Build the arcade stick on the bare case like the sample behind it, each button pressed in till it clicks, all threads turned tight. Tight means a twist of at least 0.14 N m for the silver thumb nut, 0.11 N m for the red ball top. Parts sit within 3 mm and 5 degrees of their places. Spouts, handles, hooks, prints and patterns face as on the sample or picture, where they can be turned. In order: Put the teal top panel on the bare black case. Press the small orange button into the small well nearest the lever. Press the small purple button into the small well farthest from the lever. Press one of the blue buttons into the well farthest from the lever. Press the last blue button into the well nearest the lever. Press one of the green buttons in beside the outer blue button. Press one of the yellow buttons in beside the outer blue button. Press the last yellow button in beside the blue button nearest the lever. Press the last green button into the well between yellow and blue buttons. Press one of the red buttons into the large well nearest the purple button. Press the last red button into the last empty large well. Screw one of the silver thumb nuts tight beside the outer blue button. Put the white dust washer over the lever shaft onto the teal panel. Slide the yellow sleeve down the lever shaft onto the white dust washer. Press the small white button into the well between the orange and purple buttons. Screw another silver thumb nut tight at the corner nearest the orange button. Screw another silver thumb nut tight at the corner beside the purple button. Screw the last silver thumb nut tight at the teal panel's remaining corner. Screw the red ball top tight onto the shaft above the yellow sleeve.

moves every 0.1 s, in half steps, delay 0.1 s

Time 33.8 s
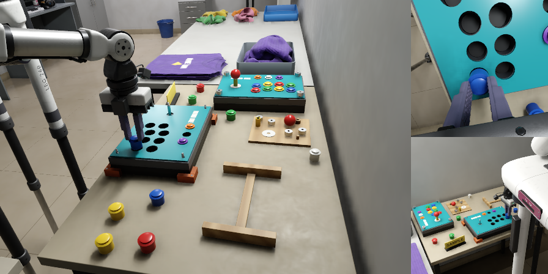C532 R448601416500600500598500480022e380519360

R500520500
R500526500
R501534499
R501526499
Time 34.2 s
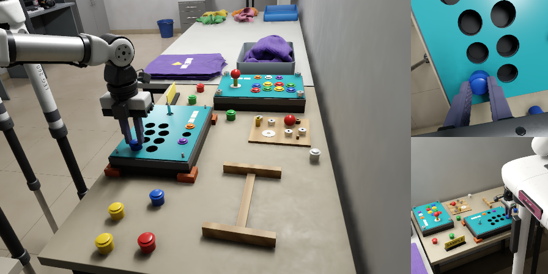C532 R447605416500600500598500480022e381521359

R501526499
R501538499
R501540499
hold
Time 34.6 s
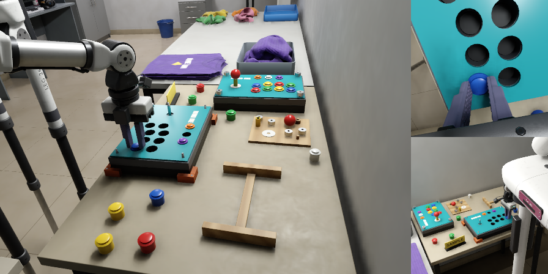C532 R447607416501600500598499480023e382522359

hold
R501522499
R501506499500500500510
R501504499500500500505
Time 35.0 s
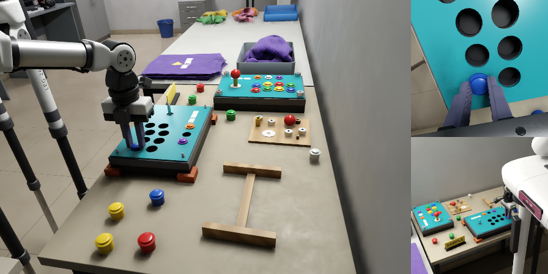C532 R447607416500600500598500480023e382522359

hold
hold
hold
R500502500
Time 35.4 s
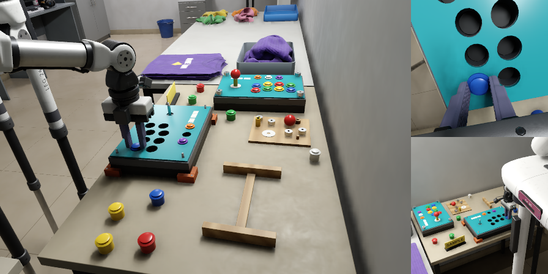C532 R448607416500600500598500480028e382522359

R500500500
R501482499
R505464493
R513458469
R523464446
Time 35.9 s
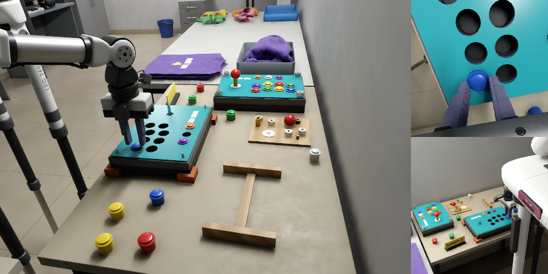C532 R448603416500600500598500481028e381520360

R533480426
R537498417501500501503
R539510415
R539516418
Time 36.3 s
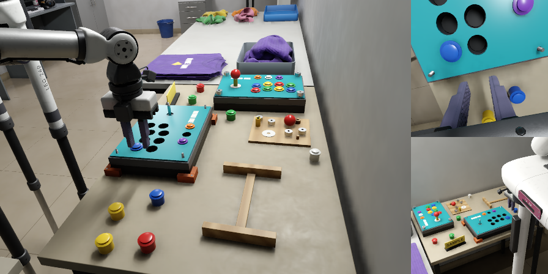C532 R455598401500600501598500480028e377520359

R533518426497500500500
R528518439
R522518453
R516518464
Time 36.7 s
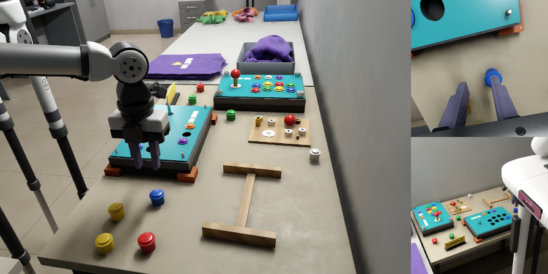C532 R462602385500600500598500480031e378524358

R511516476
R506514489
R502508496
hold
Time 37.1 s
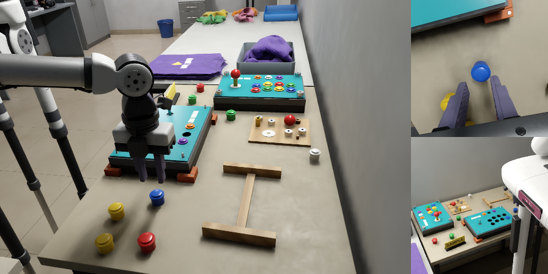C532 R465605379500600500598500480031e379526358

hold
hold
R503516500
R504532502
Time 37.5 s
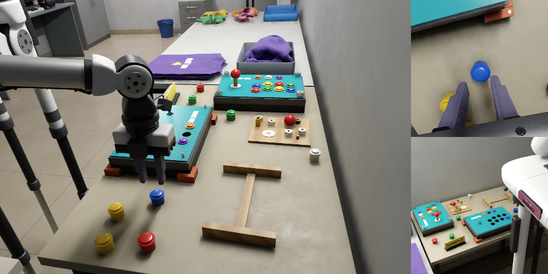C532 R465606379500600500598500480031e379527358

R504538502
R500532500
R500522500
R500514500
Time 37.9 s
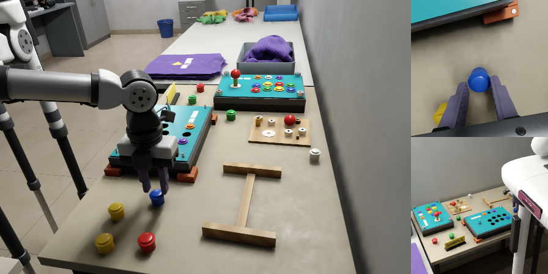C532 R465613379500600500598500480031e381530358

R500508500
hold
hold
R500500500500500500469
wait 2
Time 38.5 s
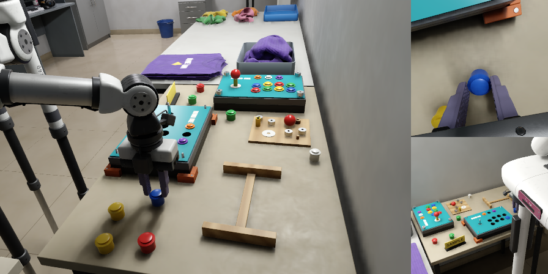C532 R465614379500600500598500480031e381531357

hold
hold
hold
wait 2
R501478501
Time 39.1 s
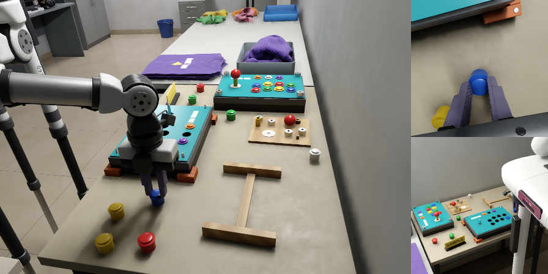C532 R465614379500600500598500480022e381531358

R500452506
R498432518
R497424538
R497432562
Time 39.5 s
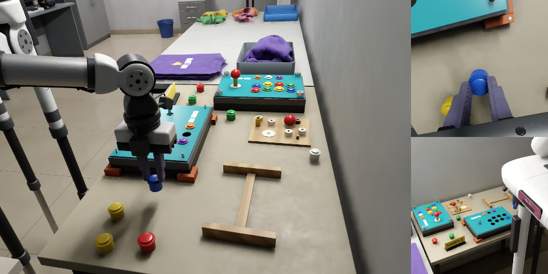C532 R465603382500600499598499480022e380526358

R495450583
R495470597
R494486603
R494496606
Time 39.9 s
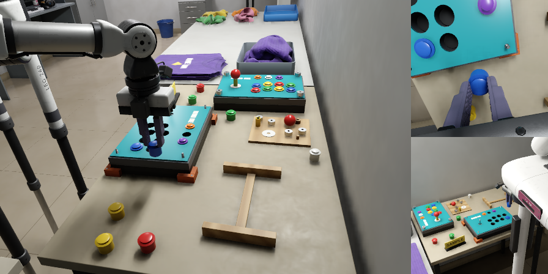C532 R464594401500600499598500480022e384519361

R494500606
R494502606501500499500
R494502603
R495504592
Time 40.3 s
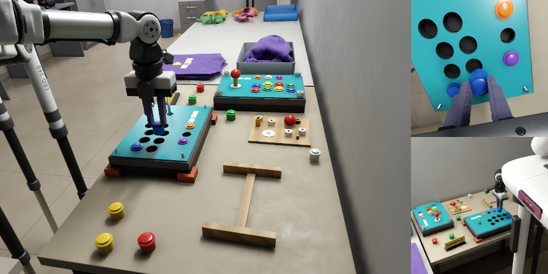C532 R462594424500600500598500480022e395516364

R495506580
R496508566
R496510552
R499512531
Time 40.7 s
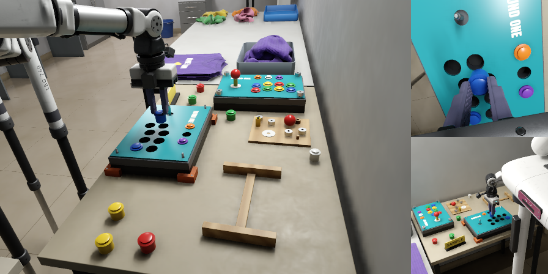C532 R461595440500600500598500480022e407515369

R501512516
R500508506
hold
hold
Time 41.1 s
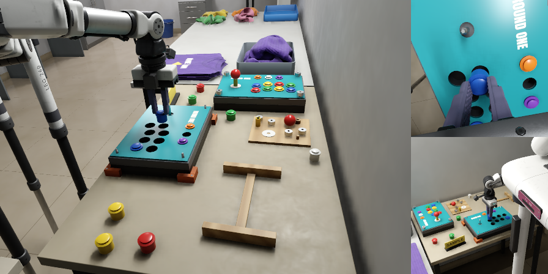C532 R461597443500600500598500480022e411516371

R500500500
R500502500
R501510499
R501516499
R501518499
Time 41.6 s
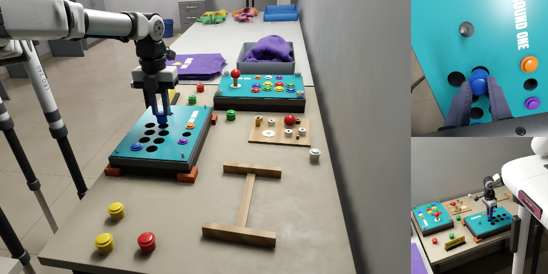C532 R461599443500600500598500480022e412516371

R501516499
R500514500
R500516500
R500520500
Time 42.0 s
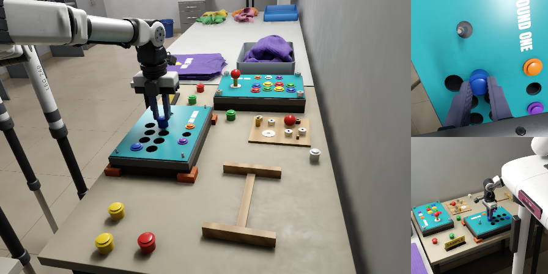C532 R461602443500600500598500480022e412518371

R500522500
R500522500
R500522500
R500526500
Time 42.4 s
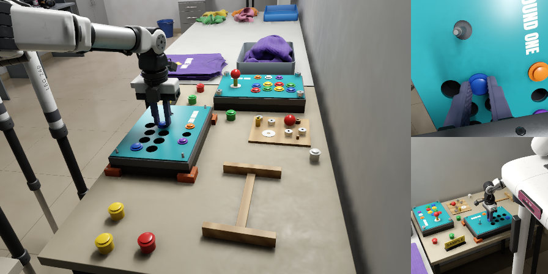C532 R461606443500600500598500480022e414521371

R500538500
R500540500
hold
hold
R500520500
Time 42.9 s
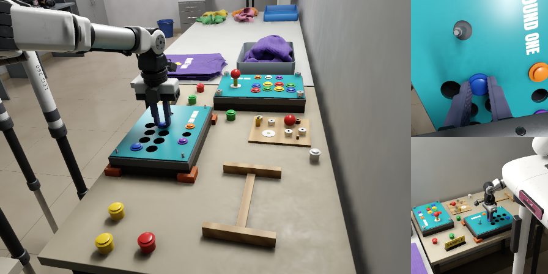C532 R461607443501600500598499480022e414521371

R500506500501500501510
R500502500501500501506
hold
R500502500500500500500
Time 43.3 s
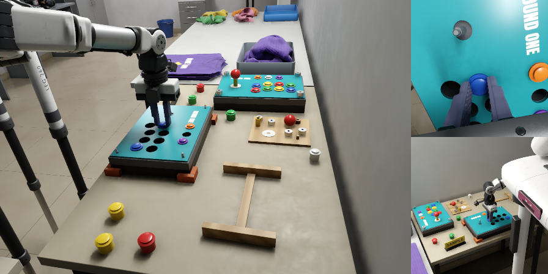C532 R461607443500600500598500480022e414521371

hold
hold
R500498500
R504480502
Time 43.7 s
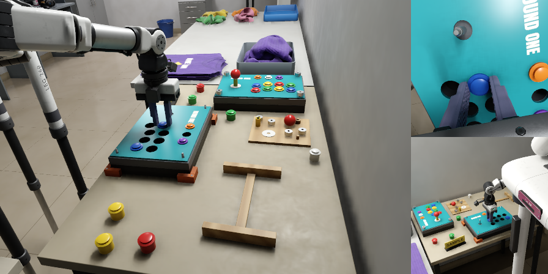C532 R461607443500600500598500480029e414520371

R511460506
R535454520
R561460536
R579476547
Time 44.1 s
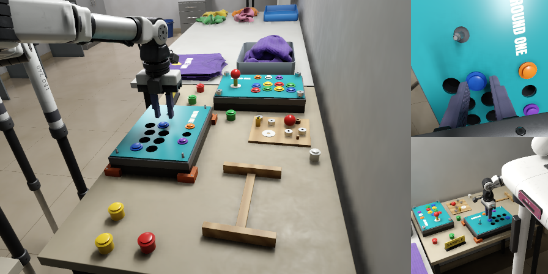C532 R464600445500600500598500480028e415518373

R588492552
R591502555
R590504553
R590508553
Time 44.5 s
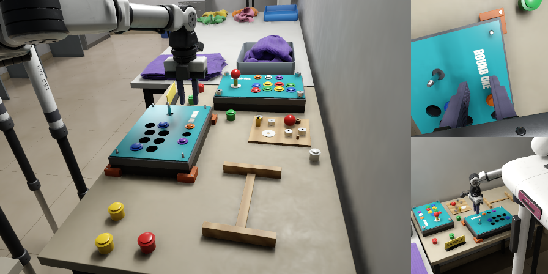C532 R483597456500600500598500480028e431519385

R588510552
R580516546
R568520538
R553524530
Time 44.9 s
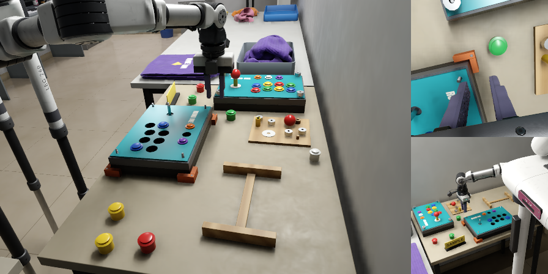C532 R502599467500600500598500480028e444525400

R536528521
R521526511
R510520505
R504512502
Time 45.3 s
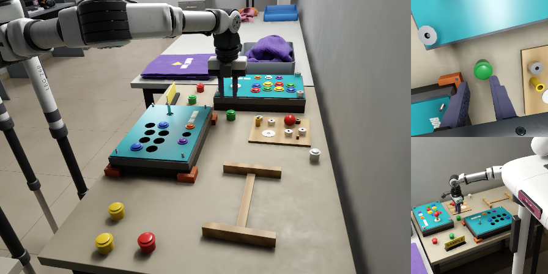C532 R511604472500600500598500480028e449529408

hold
hold
hold
R501516499
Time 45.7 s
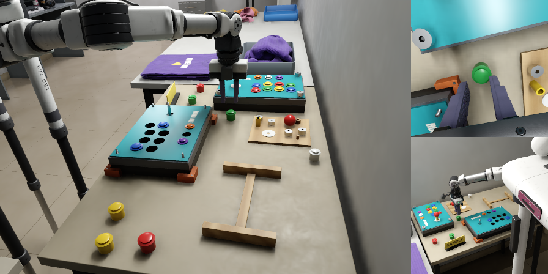C532 R511606472500600500598500480028e450530408

R504532496
R504536496
R501530499
R500522500
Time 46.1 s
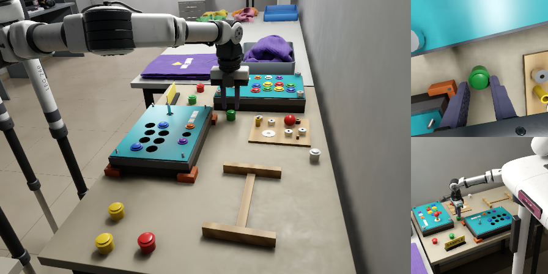C532 R512612471500600500598500480028e450533408

R500516500
hold
hold
R500500500500500500472
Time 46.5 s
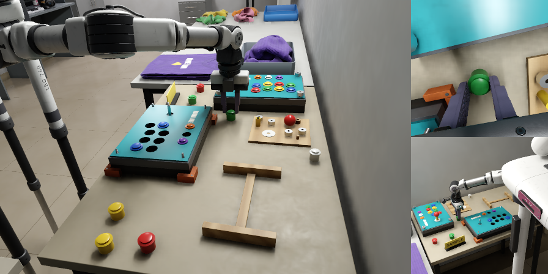C532 R512614472500600500598500480028e451535408

hold
hold
hold
hold
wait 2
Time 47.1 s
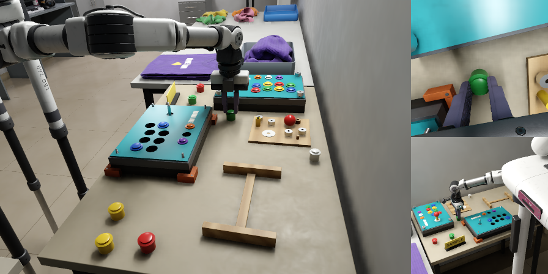C532 R512614472500600500598500480022e451535408

hold
R499478499
R496452496
R485430484
R473420471
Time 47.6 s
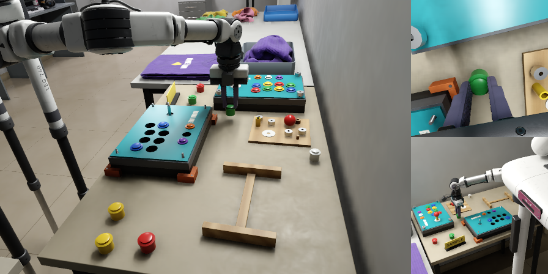C532 R511608471500600500598500480022e450532407

R454432450
R439450437
R429474426
R425490422
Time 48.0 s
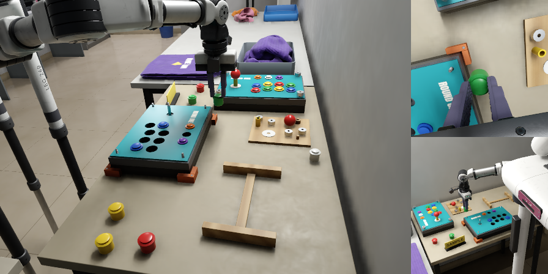C532 R500594459501600500598499481022e441522396

R427498421
R427500421
R424502420
R424502420
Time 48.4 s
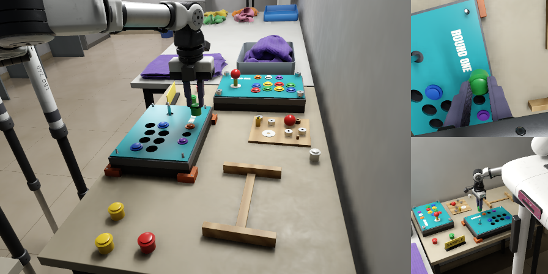C532 R484594442501600500598499480022e425518380

R427502421
R428502422
R432504429
R440506438
